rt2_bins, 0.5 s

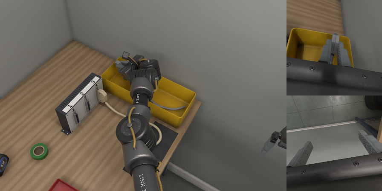R 481 83 290, 0 0 -100, 0 100 0, 110. L 723 738 109, 31 79 -52, 95 -25 17, 15. Camera 29 340 946, 56 23 -80, 44 -90 5

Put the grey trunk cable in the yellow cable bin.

0 128 128 128 128 128 128 0 129 128 98 128 128 128 255
